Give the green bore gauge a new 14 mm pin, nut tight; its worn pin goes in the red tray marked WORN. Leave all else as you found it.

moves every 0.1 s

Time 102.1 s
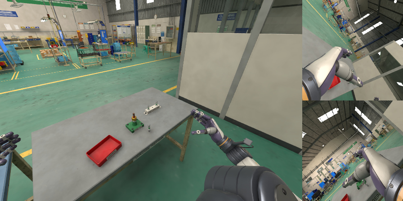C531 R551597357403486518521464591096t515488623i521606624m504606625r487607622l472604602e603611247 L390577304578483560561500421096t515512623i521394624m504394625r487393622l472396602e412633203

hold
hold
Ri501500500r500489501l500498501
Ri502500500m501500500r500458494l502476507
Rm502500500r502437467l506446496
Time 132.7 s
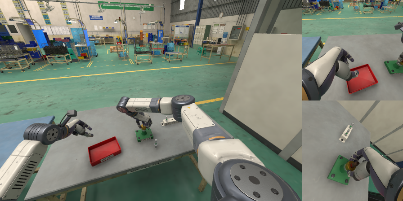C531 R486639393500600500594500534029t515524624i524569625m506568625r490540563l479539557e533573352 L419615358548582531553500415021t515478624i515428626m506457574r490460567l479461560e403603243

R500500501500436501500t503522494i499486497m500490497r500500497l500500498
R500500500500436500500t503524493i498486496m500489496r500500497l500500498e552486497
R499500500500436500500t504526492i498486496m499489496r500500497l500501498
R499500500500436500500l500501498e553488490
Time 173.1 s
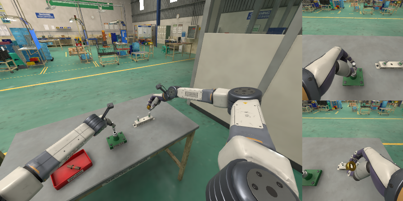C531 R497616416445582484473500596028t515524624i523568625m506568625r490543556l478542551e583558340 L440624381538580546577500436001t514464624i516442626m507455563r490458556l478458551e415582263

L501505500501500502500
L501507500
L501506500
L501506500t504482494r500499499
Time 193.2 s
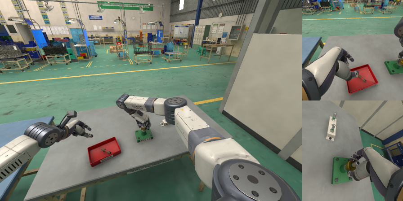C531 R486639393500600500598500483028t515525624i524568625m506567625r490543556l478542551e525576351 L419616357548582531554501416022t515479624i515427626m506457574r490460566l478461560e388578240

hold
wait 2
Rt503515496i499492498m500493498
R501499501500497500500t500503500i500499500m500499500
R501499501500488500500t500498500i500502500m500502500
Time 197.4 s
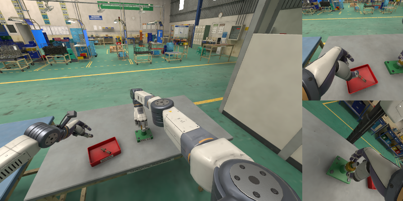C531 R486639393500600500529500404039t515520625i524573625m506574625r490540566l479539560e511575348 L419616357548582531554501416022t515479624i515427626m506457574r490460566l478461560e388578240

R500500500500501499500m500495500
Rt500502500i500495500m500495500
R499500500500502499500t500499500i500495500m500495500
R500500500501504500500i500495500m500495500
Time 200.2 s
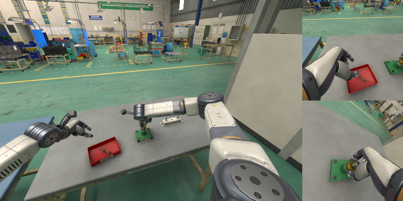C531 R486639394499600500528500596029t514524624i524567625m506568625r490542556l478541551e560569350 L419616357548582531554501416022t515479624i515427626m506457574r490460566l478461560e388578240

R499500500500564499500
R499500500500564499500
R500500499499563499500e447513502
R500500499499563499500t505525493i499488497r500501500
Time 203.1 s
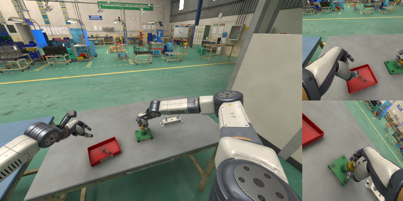C531 R486640393501600500431501572042t515518624i524575625m506575625r490540566l478539559e574564345 L419616357548582531554501416022t515479624i515427626m506457574r490460566l478461560e388578240

R501500502499468501500
R501499502500468501500
R500500501500468500500
R499500501500468500500
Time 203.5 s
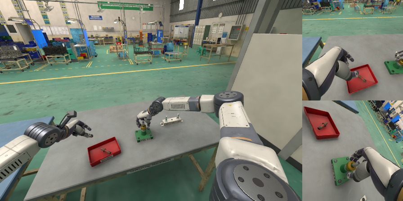C531 R486640393501600500409501541042t515518624i524575625m506575625r490540566l478539559e574565345 L419616357548582531554501416022t515479624i515427626m506457574r490460566l478461560e388578240

R499500501500468501500e491514503
R499500500500464501500e486524504
R500500500500455500500
R501500500500448500500
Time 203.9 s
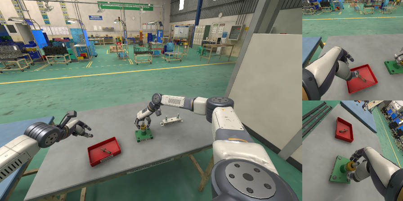C531 R486639394501600500402501482042t515518624i524575625m506575625r490540566l478539559e568572347 L419615357548582531554501416022t515479624i515427626m506457574r490460566l478461560e388578240

R500500500500443500500
R499501500500439500500
R499501500500437499500
R499500500500437499500e414497505
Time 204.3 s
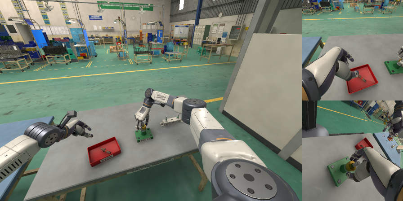C531 R486640393499600500447500416042t515518624i524575625m506575625r490540566l478539559e544577351 L419616357548582531554501416022t515479624i515427626m506457574r490460566l478461560e388578240

R499499500500437498500
R500497500501440498500
R500497499501450498500
R501498501501465498500
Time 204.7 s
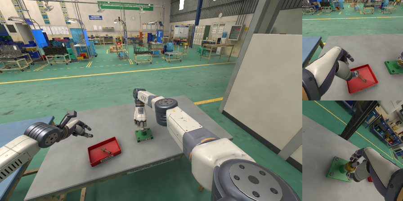C531 R486640393499600500518500402042t515518624i524575625m506575625r490540566l478539559e516576349 L419616357548582531554501416022t515479624i515427626m506457574r490460566l478461560e388578240

R501499502501481498500
R501499502
hold
hold
Rt500501500i500499500m500499500
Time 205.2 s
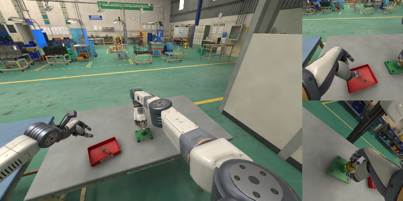C531 R485640393500600500528500404042t515518624i524575625m506575625r490540566l478539559e509576347 L419616357548582531554501416022t515479624i515427626m506457574r490460566l478461560e388578240

Rt500505500i500495500m500495500
hold
R501500500t500504500i500495500m500495500
Rt500504500i500495500m500495500
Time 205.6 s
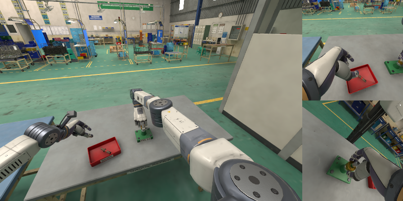C531 R486640393500600500528500404033t515522624i524570625m506570625r490540566l478539559e510575347 L419616357548582531554501416022t515479624i515427626m506457574r490460566l478461560e388578240

R501500500500502500500t500499500i500495500m500495500
R500500500500504500500t501505499i499498499m500498499
R500500500500513500500t502515496i499494498m500494497r500500498l501500498
R500500501500524500500t503525493i498490497m500490496r500500497
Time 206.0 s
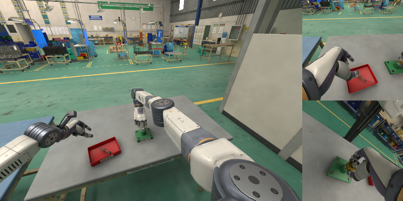C531 R486640393501600500517500401029t515523624i524568625m506568625r490540565l479539558e512575348 L419616357548582531554501416022t515479624i515427626m506457574r490460566l478461560e388578240

R501500501500541500500t503526493i499488497m500489496r500500497l501501497
R501500500500554500500t503525493i498487497m499488496r500500497e571500512
R501500500500561501500r500500497l500500498
R501500500500563501500r500500497l500500498
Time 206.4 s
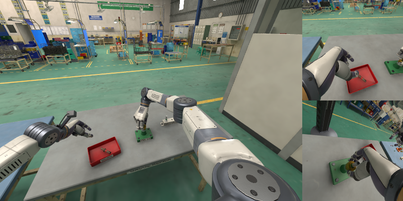C531 R485639394501600500447501415028t514525624i524568625m505568625r490540561l479540555e535576352 L419615357548582531554501416022t515479624i515427626m506457574r490460566l478461560e388578240

R501500500500564501500r500500497l500500498e584496492
R501500500501563501500
R501500499501558501500r500501497l500501498
R501500499501553502500
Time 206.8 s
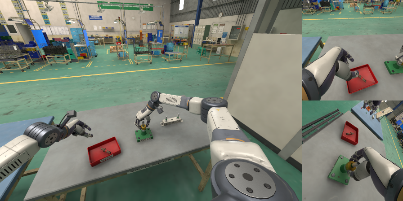C531 R486639394502600500402502481028t514525624i523568626m505568625r490540558l479541553e563573348 L419615357548582531554501416022t515479624i515427626m506457574r490460566l478461560e388578240

R500500500501548502500
R500500500500541501500r499501499l500501499
R500500499500536500500
R500500499500535500500
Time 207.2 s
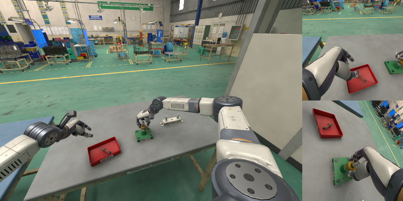C531 R486640393501600500407501536028t514525624i523568626m505568625r490541557l478542551e574570344 L419615357548582531554501416022t515479624i515427626m506457574r490460566l478461560e388578240

R500500499501534500500i499486496r500502499
R500500499501535500500
R500500499500535500500
R500500499500537500500
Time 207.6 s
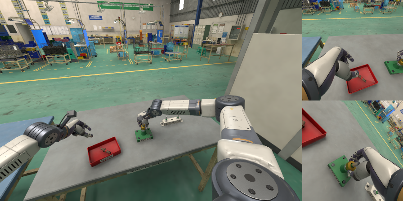C531 R486640393500600500434501575028t514525624i525568626m505568625r490543556l478542551e576569344 L419615357548582531554501416022t515479624i515427626m506457574r490460566l478461560e388578240

R500500499500543500500
R500500499501549499500e476507510
R499500500501555499500
R499500500500559499500
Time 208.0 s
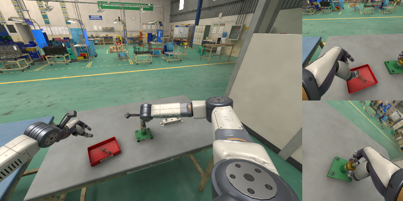C531 R486640393500600500496500600028t514525624i525568625m505567625r490543556l478542551e568572347 L419615357548582531554501416022t515479624i515427626m506457574r490460566l478461560e388578240

R500500500500563499500e449514513
R500500500500564499500
R500500500500564499500e443512508
R500500500500564499500t505525492i497487496
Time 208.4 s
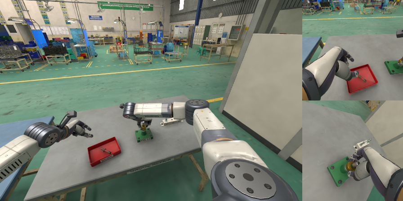C531 R486640394499600501574500567028t514524624i525567625m505567625r490543556l478542551e548577351 L419616357548582531554501416022t515479624i515427626m506457574r490460566l478461560e388578240

R500500500499564499500
R500500500499563499500e449505498
R500500500499554499500e458492499
R500500500499541499500e468487500
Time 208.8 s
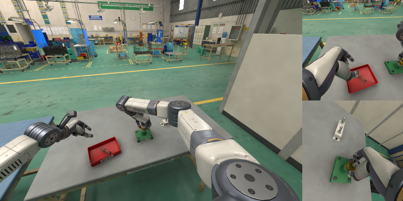C531 R486640394500600501600500495028t514524624i524568625m505567625r490543556l478542551e529579351 L419616357548582531554501416022t515479624i515427626m506457574r490460566l478461560e388578240

R500499500499525499500
hold
hold
R500500500500500500500
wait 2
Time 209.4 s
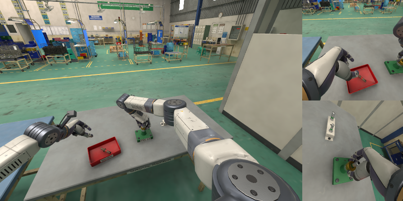C531 R486640394501600501598499480028t514525624i524568625m505567625r490543556l478542551e524577350 L419615357548582531554501416022t515479624i515427626m506457574r490460566l478461560e388578240

Rt503517496i499491498m501492498
R500500500500497500500t501504499i500498499m500498499
R500500500500488500500t500498500i500502500m500501500
R500500500500476500500t500497500i500503500m499503500
R500500501499459500500t499494500i500506500m500507500r500499501l500500501e527491504
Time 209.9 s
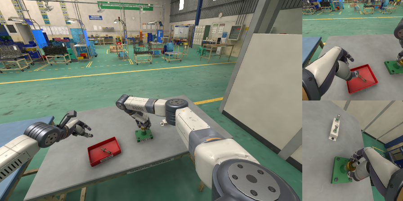C531 R486640394501600501600499495033t515522624i524570626m505569626r490543556l478542551e527577351 L419615357548582531554501416022t515479624i515427626m506457574r490460566l478461560e388578240

R500500500499446500500t500495500m501507500r500498504l501498503
R501500499500439500500t500498500i500503500m501504500r500499503l501497504e546485503
R501499499500437500500r500499506l500499504
R501500499500437500500l500500503
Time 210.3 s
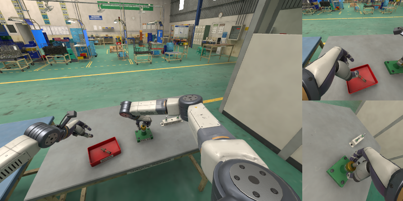C531 R486640394500600500574499568042t515518624i524575626m506576626r490541560l478540555e544572352 L419616357548582531554501416022t515479624i515427626m506457574r490460566l478461560e388579240

R500500500500437500500l500500503e554487493
R500500500500438500500r500500502
R500499500499438500500r500500502l500500502
R500499500499442501500r500500502
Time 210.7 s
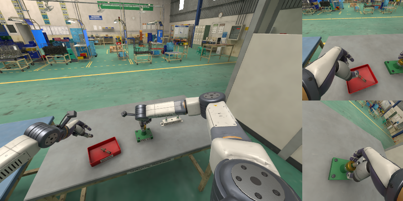C531 R486640393502600500496500600042t515518624i524575626m506576626r490541564l478540558e564568349 L419616357548582531554501416022t515479624i515427626m506457574r490460566l478461560e388578240

R500499500500445501500l501500501e533489488
R500500501500452501500
R500499502500461501500
R500500502499466501500
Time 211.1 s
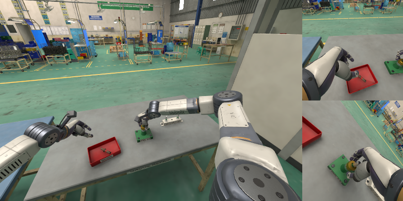C531 R486640393502600500434501575042t515518624i524575626m506576626r490541566l479540559e574564345 L419616357548582531554501416022t515479624i515427626m506457574r490460566l478461560e388578240

R500499502499468501500
R501500502500468501500
R500500501500469501500
R500500501500468500500
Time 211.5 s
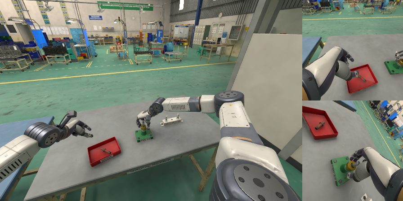C531 R486640393501600500409501541042t515518624i524575626m506576626r490541566l479540559e574565345 L419616357548582531554501416022t515479624i515427626m506457574r490460566l478461560e388578240

R499499501500467500500e489514504
R499500500500461500500e485523504
R500501499500454500500
R500501500500447500500
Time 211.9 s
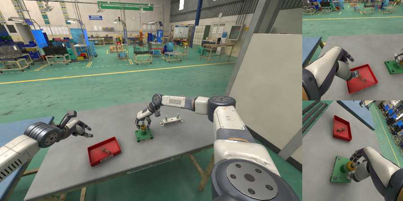C531 R486640393501600500401501490042t515518624i524575626m506576626r490541566l479540559e568572347 L419615357548582531554501416022t515479624i515427626m506457574r490460566l478461560e388578240

R499500501500441500500
R499500500499438500500
R499500499499437500500
R499500499500437499500
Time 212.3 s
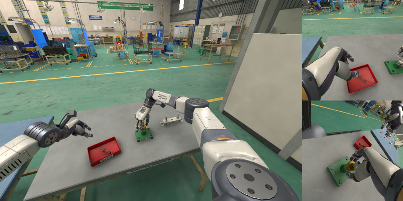C531 R486640393499600500432500427042t515518624i524575626m506576626r490541566l479540559e543577351 L419615357548582531554501416022t515479624i515427626m506457574r490460566l478461560e388578240

R500499500501437498500
R500498500501442498500
R498498500500455498500
R498499500500470498500
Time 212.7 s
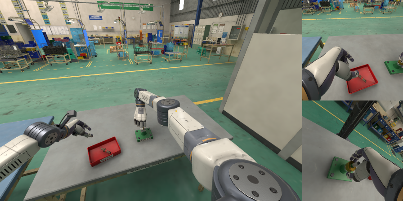C531 R485640393498600499512500401042t515518624i524575626m506576626r490541566l479540559e514576348 L419615357548582531554501416022t515479624i515427626m506457574r490460566l478461560e388578240

R500499501501485498500
hold
hold
hold
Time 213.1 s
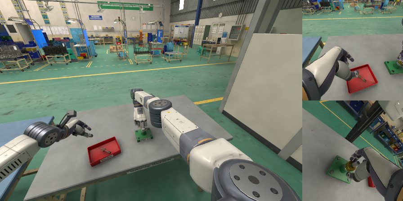C531 R485640393500600500525500403042t515518624i524575626m506576626r490541566l479540559e509576347 L419615357548582531554501416022t515479624i515427626m506457574r490460566l478461560e388578240

hold
hold
Rt500505500i500495500m501494500
R500500499
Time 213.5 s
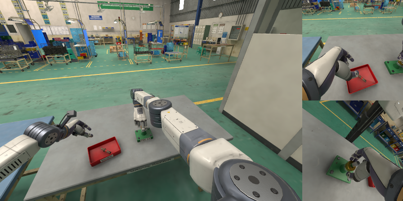C531 R485640393500600500525500403039t515520624i524574626m506574626r490541566l479540559e509576347 L419615357548582531554501416022t515479624i515427626m506457574r490460566l478461560e388578240

Rt500505500i500494500m500494500
R500500500t500499500i500494500m500494500
Ri500494500m500494500
Rt501501500i500498500m500499500
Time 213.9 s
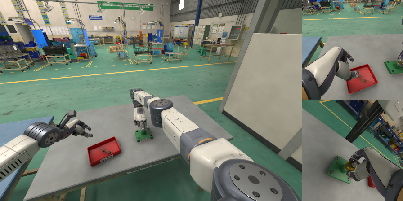C531 R485640393500600500525500403032t515521624i524568626m507567626r490541566l479540559e510576347 L419615357548582531554501416022t515479624i515427626m506457574r490460566l478461560e388578240

Rt502516497i498492498m499493497r500500499l500500499
R500500501t503532490i497484495m499486493r500500497l500500497
Rt505542482i497477491m499480490
Rt504535487i498480493m500484493r500500497l501500497
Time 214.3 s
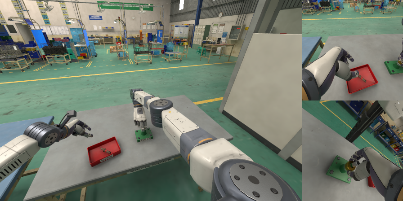C531 R485640393500600500525500403027t514524624i524568626m506565625r490541563l479540557e510576347 L419615357548582531554501416022t515479624i515427626m506457574r490460566l478461560e388578240

R500500500500506500500t503528490i498483494m500487494r500500497
R500500501500519500500l501501498
R501500501500534500500r500500497l500500498e535498510
R501500502501548500500
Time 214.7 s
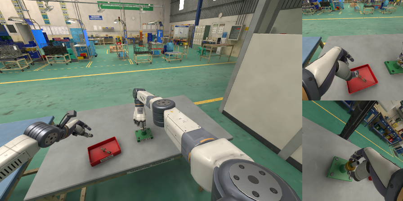C531 R485640394501600500502500400027t513525624i525568625m507566625r490541560l479540554e515576349 L419615357548582531554501416022t515479624i515427626m506457574r490460566l478461560e388578240

R501500501500556500500t505532489i496481494m499485494r500501497l500500498
R501500501500561501500t507536486i496480493m499483493l500501498e586501505
R502499501500561501500t508540483i496478492m499481492
R502499501500561501500r499501499l500501499
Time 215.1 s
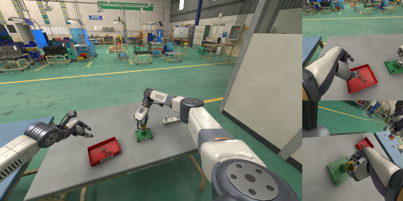C531 R485640394502600501438501422027t513525624i525567625m506565625r490541557l479541552e546576351 L419616357548582531554501416022t515479624i515427626m506457574r490460566l478461560e388578240

R502499500501560501500l500501499
R502499499501555501500r500501499e557487486
R502499499501551501500
R502499499500545501500
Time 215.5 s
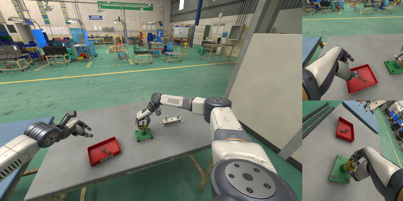C531 R485640394502600500400502496026t513525624i526567625m506565625r490542556l478542551e568572347 L419615357548582531554501416022t515479624i515427626m506457574r490460566l478461560e388578240

R501499498501539501500
R501499498501536501500
R501499498501534501500t509539482i495477491r499501499
R501499498500534500500e504491499
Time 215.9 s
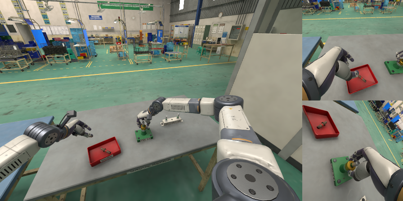C531 R486640394501600500411501546026t513525624i525568625m506565625r490543556l478542551e575569344 L419615357548582531554501416022t515479624i515427626m506457574r490460566l478461560e388578240

R500500497500534500500
R500500497500535500500
R499500497501540500500
R499499497501546500500
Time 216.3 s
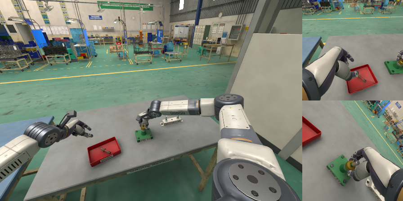C531 R486640394501600500444501583026t515526624i524569625m506565625r490543556l478542551e574568344 L419615357548582531554501416022t515479624i515427626m506457574r490460566l478461560e388578240

R499499498501552500500
R498499498500556500500e462507514
R498499498500559500500
R497499498501560499500t505539483i496475491
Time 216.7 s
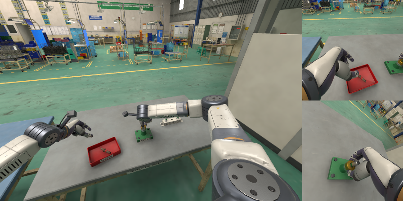C531 R486640393500600500515500599026t515525624i524568625m506565625r490543556l478542551e562571349 L419615357548582531554501416022t515479624i515427626m506457574r490460566l478461560e388578240

R497499499500557499500
R497499499500551499500e453510506
R498499499500544499500
R498499499500537499500
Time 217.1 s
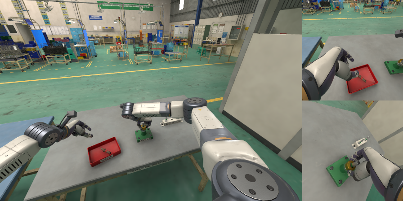C531 R486641393500600500576500565027t514525624i523568625m505565625r490543556l478542551e544576351 L419616357548582531554501416022t515479624i515427626m506457574r490460566l478461560e388578240

R498499500500532500500
R499500500500527500500
R499500499500523500500
R499500499500520499500
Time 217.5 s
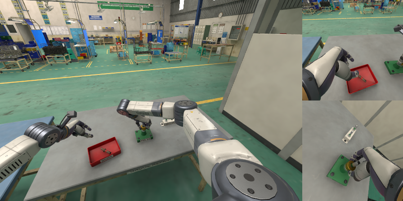C531 R486641393500600500595500531026t512525623i523568625m506565625r490543556l478542551e535579351 L419616357548582531554501416022t515479624i515427626m506457574r490460566l478461560e388578240

R499500499500518500500e485500500
R499500499500516500500
R499500499500515500500
R499500499500515500500t512539483
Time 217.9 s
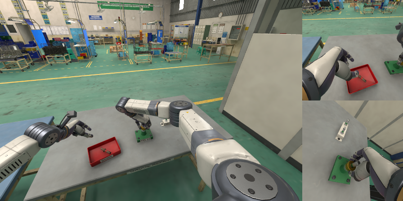C531 R486640393501600500599499512026t510526623i523568625m506566625r490543556l478542551e530579351 L419616357548582531554501416022t515479624i515427626m506457574r490460566l478461560e388578240

R499500499500515500500e490498499
R499500499500514500500
R499499501500510500500
Rt514538483m499483492
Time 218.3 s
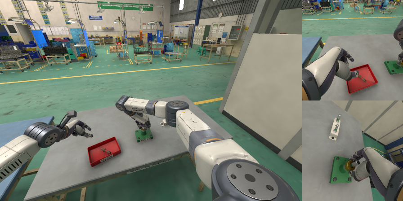C531 R486640393501600500600499492024t509526623i523568625m506564625r490543556l478542551e527579350 L419615357548582531554501416022t515479624i515427626m506457574r490460566l478461560e388578240

hold
hold
hold
R499500503501504501500t514538483i498475490m501487493e498494501
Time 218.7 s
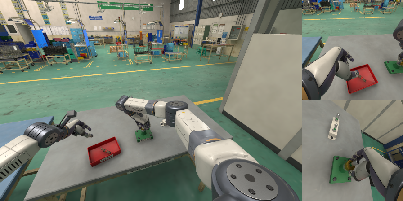C531 R486640392501600500600499490023t510527623i523568626m504562624r490543556l478542551e526579351 L419615357548582531554501416022t515479624i515427626m506457574r490460566l478461560e388578241

R499499503501508501500
R499499503501510501500
R500499504500509500500e493496500
R500499505500506500500t515537483i494473489m500487494
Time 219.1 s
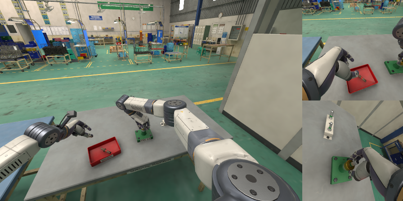C531 R485641392501600500598499480022t510528623i526568625m506561624r490543556l478542551e524578351 L419615357548582532554501416022t515479624i515427626m506457574r490460566l478461560e388578241

hold
hold
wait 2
R501500506501500501500t509520494i497486496m500494497
R501500507501498501500t500499500i500499500m500499500
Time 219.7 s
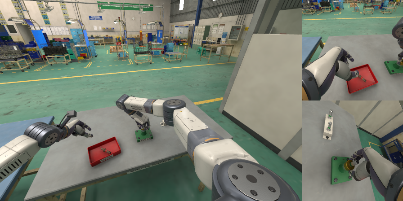C531 R485640392501600500598499478023t510528623i525569626m506562624r490543556l478542551e524577351 L419615357548582532554501416022t515479624i515427626m506457574r490460566l478461560e388578241

R501500507501488501500t500498500i500502500m500502500
R501500506501477500500t501496500i500504500m500504500
R500500505500463500500t503492500i500508500m501509500r500499502l500499501
R500499503500453500500t505492501i499507500m501509500r501496503l501497503e530489505
